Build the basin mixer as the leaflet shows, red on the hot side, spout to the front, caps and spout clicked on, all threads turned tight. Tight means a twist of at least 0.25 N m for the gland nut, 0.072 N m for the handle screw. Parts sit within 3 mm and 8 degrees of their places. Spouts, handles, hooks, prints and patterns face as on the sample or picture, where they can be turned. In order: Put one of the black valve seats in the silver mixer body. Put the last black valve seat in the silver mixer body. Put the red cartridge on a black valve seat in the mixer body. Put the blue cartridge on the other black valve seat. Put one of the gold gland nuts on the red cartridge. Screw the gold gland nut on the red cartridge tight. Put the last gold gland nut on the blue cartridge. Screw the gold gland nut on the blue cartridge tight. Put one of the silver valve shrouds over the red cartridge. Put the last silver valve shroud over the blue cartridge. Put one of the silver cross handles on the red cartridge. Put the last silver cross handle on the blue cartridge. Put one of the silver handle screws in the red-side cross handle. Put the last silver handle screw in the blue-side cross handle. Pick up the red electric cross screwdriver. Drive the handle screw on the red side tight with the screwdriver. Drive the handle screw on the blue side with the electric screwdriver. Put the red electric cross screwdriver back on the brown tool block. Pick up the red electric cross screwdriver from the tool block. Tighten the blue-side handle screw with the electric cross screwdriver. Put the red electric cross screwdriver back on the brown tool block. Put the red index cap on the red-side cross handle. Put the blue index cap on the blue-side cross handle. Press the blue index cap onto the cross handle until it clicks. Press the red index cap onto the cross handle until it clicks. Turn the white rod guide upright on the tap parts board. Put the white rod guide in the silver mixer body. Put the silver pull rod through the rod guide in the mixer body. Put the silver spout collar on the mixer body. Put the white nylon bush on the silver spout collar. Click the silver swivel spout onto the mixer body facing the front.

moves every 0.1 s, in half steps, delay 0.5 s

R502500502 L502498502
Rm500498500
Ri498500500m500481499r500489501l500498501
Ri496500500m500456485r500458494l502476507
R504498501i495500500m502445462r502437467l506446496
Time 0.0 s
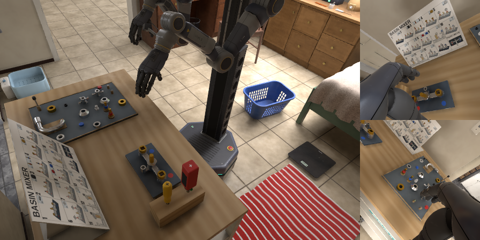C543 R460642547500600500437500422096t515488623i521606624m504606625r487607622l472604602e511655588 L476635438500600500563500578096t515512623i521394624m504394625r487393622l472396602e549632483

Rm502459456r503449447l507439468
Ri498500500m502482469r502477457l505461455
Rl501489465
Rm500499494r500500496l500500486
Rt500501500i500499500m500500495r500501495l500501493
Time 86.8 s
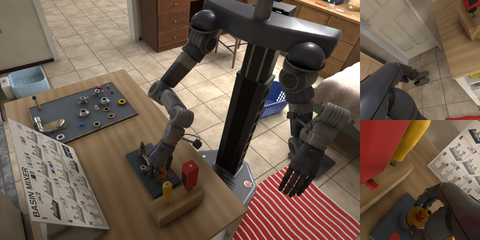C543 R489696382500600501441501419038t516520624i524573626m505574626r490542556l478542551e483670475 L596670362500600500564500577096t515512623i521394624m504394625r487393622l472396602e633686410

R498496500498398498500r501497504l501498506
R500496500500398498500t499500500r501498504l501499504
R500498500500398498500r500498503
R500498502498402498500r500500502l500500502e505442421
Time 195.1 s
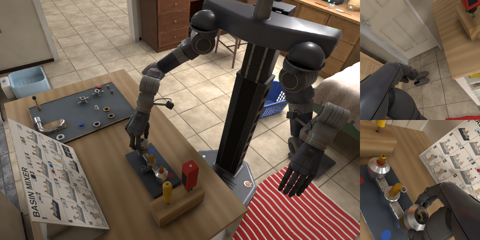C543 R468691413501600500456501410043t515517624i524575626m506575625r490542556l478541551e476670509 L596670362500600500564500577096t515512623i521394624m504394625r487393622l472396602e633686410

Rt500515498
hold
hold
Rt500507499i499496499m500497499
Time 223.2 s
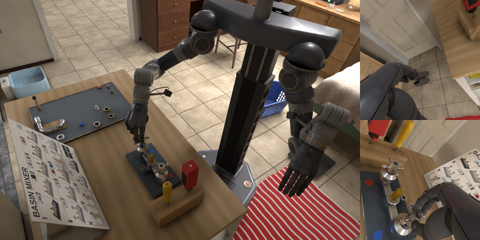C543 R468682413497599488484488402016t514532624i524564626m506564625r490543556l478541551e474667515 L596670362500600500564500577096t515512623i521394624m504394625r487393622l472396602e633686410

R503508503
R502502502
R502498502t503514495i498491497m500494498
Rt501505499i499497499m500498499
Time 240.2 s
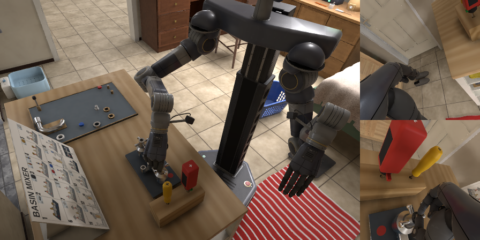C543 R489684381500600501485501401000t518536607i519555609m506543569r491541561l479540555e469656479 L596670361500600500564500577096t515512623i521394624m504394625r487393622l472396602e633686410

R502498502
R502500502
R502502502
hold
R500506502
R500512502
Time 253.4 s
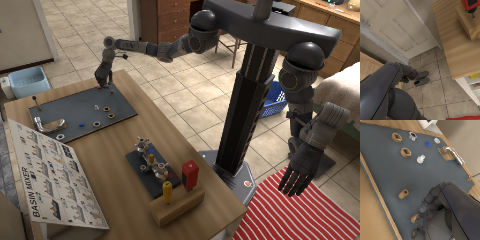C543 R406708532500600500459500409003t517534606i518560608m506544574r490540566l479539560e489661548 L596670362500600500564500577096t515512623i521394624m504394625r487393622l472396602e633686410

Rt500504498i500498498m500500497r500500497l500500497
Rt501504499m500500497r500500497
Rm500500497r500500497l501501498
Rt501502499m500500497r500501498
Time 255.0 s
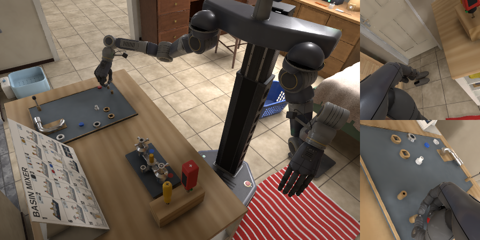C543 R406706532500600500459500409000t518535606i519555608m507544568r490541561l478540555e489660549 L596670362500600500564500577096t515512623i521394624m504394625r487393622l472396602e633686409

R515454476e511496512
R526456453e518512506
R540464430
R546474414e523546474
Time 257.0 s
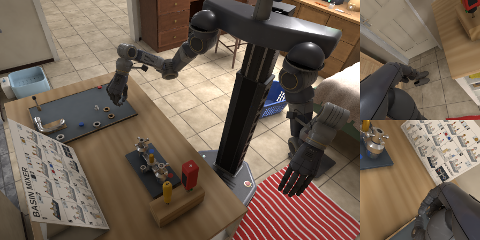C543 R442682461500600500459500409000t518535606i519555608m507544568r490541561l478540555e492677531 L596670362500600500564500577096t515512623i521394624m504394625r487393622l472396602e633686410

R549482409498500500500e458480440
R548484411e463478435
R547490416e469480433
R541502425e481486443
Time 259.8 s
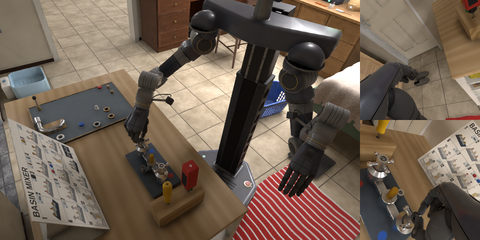C543 R467684412500600500459500409000t518535606i519555608m507544568r490541561l478540555e478673504 L596670362500600500564500577096t515512623i521394624m504394625r487393622l472396602e633686410

R502504502t499502500
Rt500501500i500499500
Rt500499500i500501500
Rt501498500i500503500
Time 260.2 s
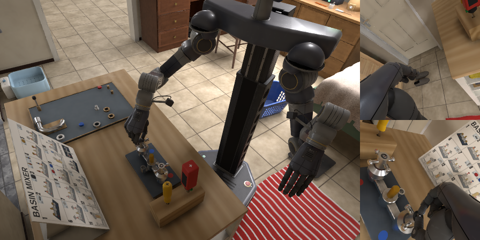C543 R467686412500600500459500409000t518535606i519555608m507544568r490541561l478540555e478673504 L596670362500600500564500577096t515512623i521394624m504394625r487393622l472396602e633686410

Rt500496501i499504500
Rt500496500i499504500
R500500502t500498500
Rt500499500
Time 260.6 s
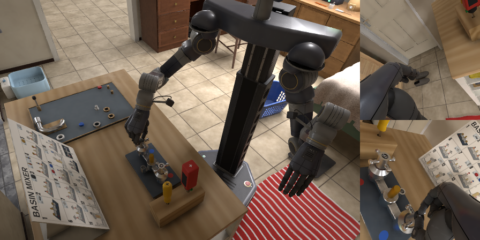C543 R467686412500600500459500409000t518535606i519555607m507544568r490541561l478540555e479674504 L596670362500600500564500577096t515512623i521394624m504394625r487393622l472396602e633686410

hold
hold
R500490502
R500480502
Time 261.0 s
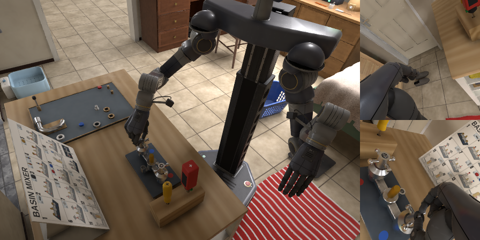C543 R467686412500600500459500409005t518531606i518559607m507544568r490541561l478540555e479674504 L596670362500600500564500577096t515512623i521394624m504394625r487393622l472396602e633686410

R500474502t500501500i500502500m500500502r500500502l500500501
R502474502i500502501m500499503l501499503
R502484502m500499504l501498503
Rm500500504r500500502l501499503
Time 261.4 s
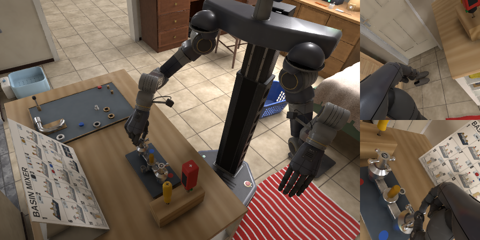C543 R467686412500600500459500409005t518531606i518559607m507544568r490541561l478540555e479673504 L596670362500600500564500577096t515512623i521394624m504394625r487393622l472396602e633686410

R500498502r500500502l500500502
Rr500500502
Rl500500501
Rt500497505i499505506m499500504
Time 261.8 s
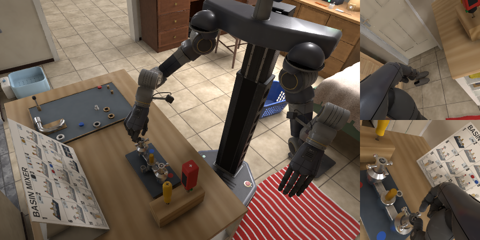C543 R467681412500600500459500409005t518532606i518561608m507543571r490541563l479539557e476671503 L596670362500600500564500577096t515512623i521394624m504394625r487393622l472396602e633686410

Rt500485515i499518516m498503522
Rt501468518i500533517m498525543r500499501
Rt499464512i503534509m500555544
Rt498472503i506524500m501553528
Rt497485498m501538508
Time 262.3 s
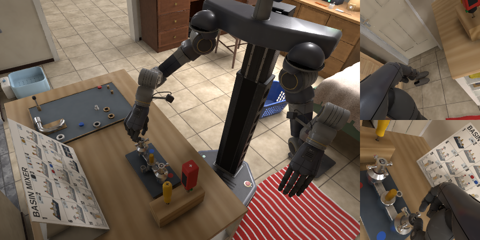C543 R467681412500600500459500409006t518532607i518562610m506543575r490541565l479539559e476671503 L596670362500600500564500577096t515512623i521394624m504394625r487393622l472396602e633686410

Rm501517500
hold
Rt499501500i501499500m500500499
R502488500500498500500t499514501i501488501m500490500
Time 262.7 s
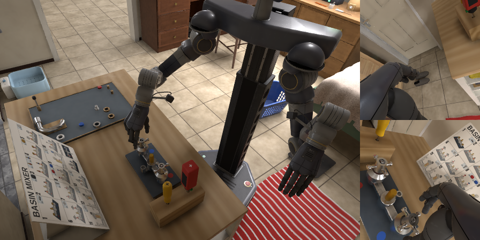C543 R467681412500600500459500409076t518498625i519598626m505580623r490540566l479539559e476671503 L596670362500600500564500577096t515512623i521394624m504394625r487393622l472396602e633686410

R505470495500494500500t499517501i500485501m500488500
R516454482500488500500t500514500i500487500m500488500e469464472
R531446464500480500500t500506500i500490500m500488500
R544446449500472500500t500505500i500495500m500495500
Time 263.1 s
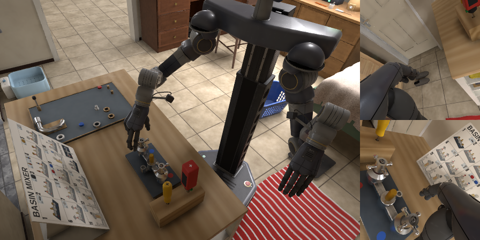C543 R467681412500600500459500409096t516489623i523605624m506605625r490540566l479539559e476671503 L596670362500600500564500577096t515512623i521394624m504394625r487393622l472396602e633686410

R553450437500466500500i500496500m500495500
R556452432500464500500t500506500i500499500m500499500
R556456432500462500500t501511500i500496500m500496500r500500498l500500498
R555460434498462500500t500499500i500499500m500498500r499500500l501500500e497452433
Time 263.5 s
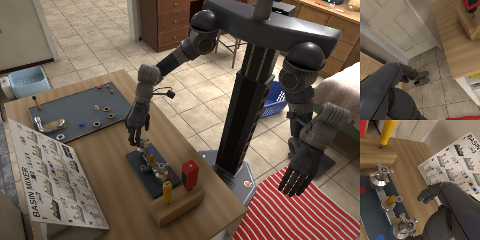C543 R471672408500600500468500405068t515506624i524588625m506590625r490540566l479539559e471665497 L596670362500600500564500577096t515512623i521394624m504394625r487393622l472396602e633686410

R553460437498462498500t500497500r500500501l500500501
R553460437500462498500i500502500r500500501l500500501
R555460434498462500500t500498500i500501500
R556460432498462500500
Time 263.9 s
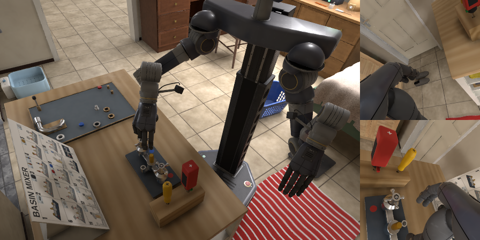C543 R482662393500600501494501400057t515513624i524584625m506586625r490540566l479539559e467655481 L596670361500600500564500577096t515512623i521394624m504394625r487393622l472396602e633686410

R556460432500464500500
R556466432500466500500
R555474434498470498500
R544494449498476498500
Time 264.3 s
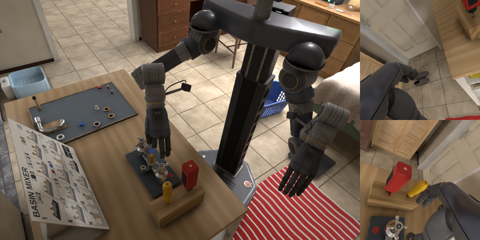C543 R494654378500600501523501403059t515510624i524584625m506584625r490540566l479539560e470644466 L596670362500600500564500577096t515512623i521394624m504394625r487393622l472396602e633686410

R528516469498486500500
R511520487498494500500
R502510500
Re496496501
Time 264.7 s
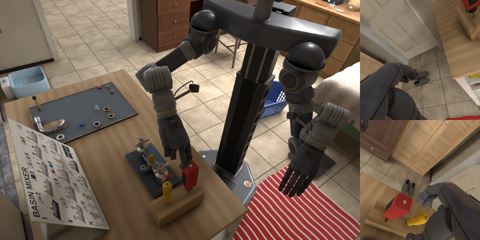C543 R506647363500600501547501412059t515510624i524584625m506584625r490540566l478539560e479634450 L596670361500600500564500577096t515512623i521394624m504394625r487393622l472396602e633686410

hold
hold
R501502504
R507514513500498500500
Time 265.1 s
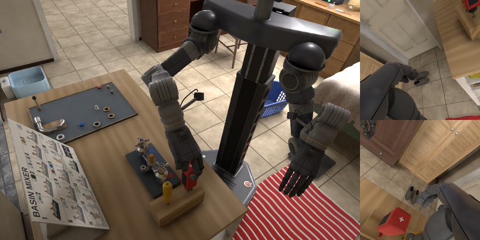C543 R510650358500600501554500416059t515510624i524584625m506584625r490540566l478539560e482633446 L596670361500600500564500577096t515512623i521394624m504394625r487393622l472396602e633686410

R514530524
R514544526
R513548520498498500500
R507540513
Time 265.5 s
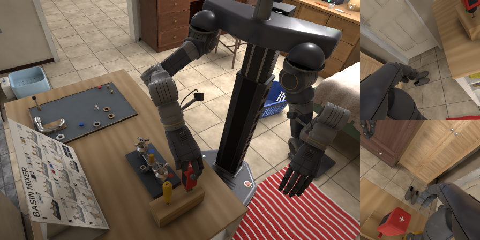C543 R510650358500600500553500415059t515510624i524584625m506584625r490540566l478539560e482633446 L596670361500600500564500577096t515512623i521394624m504394625r487393622l472396602e633686410

R501530506500500500500
hold
R500504502
hold
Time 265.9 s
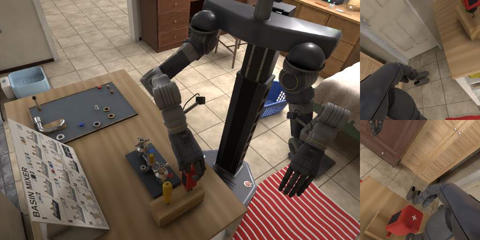C543 R513658362500600500555500416059t515510624i524584625m506584625r490540566l478539560e481641450 L596670362500600500564500577096t515512623i521394624m504394625r487393622l472396602e633686410

Rt500505500i500495500m500495500
hold
Rt500505500i500495500m500495500
Rt500504500i500495500m500495500
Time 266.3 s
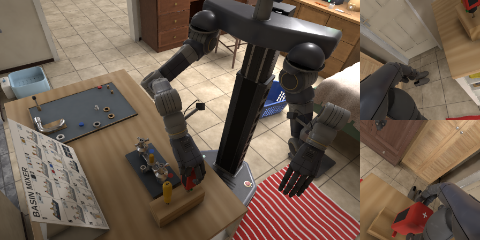C543 R513663362500600500555500416059t515510624i524584625m506584625r490540566l478539560e481643451 L596670361500600500564500577096t515512623i521394624m504394625r487393622l472396602e633686410

Rt500504500i500495500m500495500
Rt500504500i500495500m500495500
Rt500504500i500495500m500495500
Rt500504500i500495500m500495500
Rt500499500i500499500m500495500
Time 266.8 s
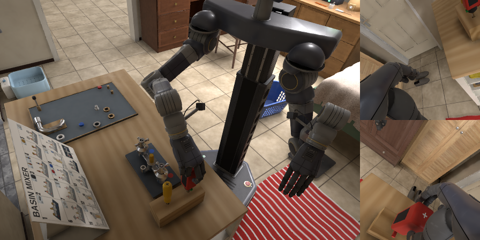C543 R513663362500600500555500416050t515514624i524579625m506580625r490540566l478539560e481643451 L596670361500600500564500577096t515512623i521394624m504394625r487393622l472396602e633686410

Rt500508499i500497499m500497499
Rt502525494i499489497m500490496r500500497l501501498
Rt504540486i498482495m500484493
Rt504541484i498480494m500481492r500500497l501500497
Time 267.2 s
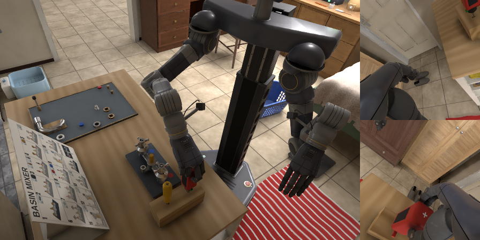C543 R513663362500600500555500416040t515518624i524573625m506573625r490540566l478539560e481643451 L596670361500600500564500577096t515512623i521394624m504394625r487393622l472396602e633686410

Rt504541484i497478494m499480492r500500497l500500498
Rm499479492r500500497l500500498
Rr500500497l500500498
Rr500500497l501501498
R501490504
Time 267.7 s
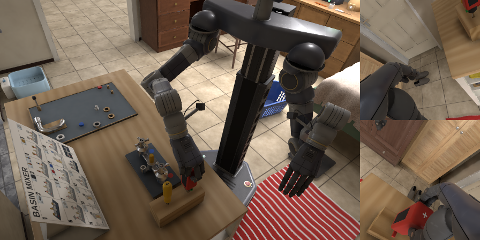C543 R513663362500600500555500416036t515520624i524572625m506572625r490540564l479540558e481643451 L596670361500600500564500577096t515512623i521394624m504394625r487393622l472396602e633686410

R501474504r500501497l500501498
R500452502
R499432504e496454484
R495414507500504500500i498478493r499501499l500501498
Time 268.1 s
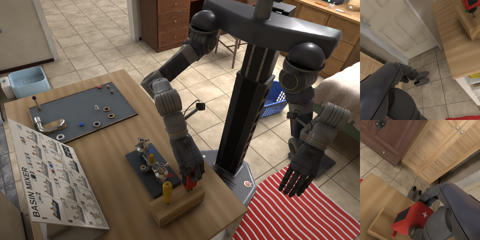C543 R513663362500600500555500416035t515521624i523572625m507571625r490540560l479540555e481643451 L596670361500600500564500577096t515512623i521394624m504394625r487393622l472396602e633686410

R489400513500512500500
R475408524500522500500
R450430542500532500500r500502499
R432450554500536500500e457486545
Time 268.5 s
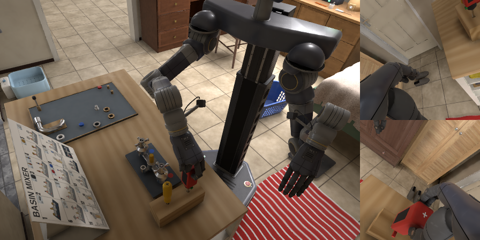C543 R513658362500600500555500416035t515521624i523572625m507571625r490541558l479541553e481641450 L596670361500600500564500577096t515512623i521394624m504394625r487393622l472396602e633686410

R425460558500538502500e456486549
R429470557500534502500e463492545
R438484551500530500500e470504542
R455500539500522500500e477510536
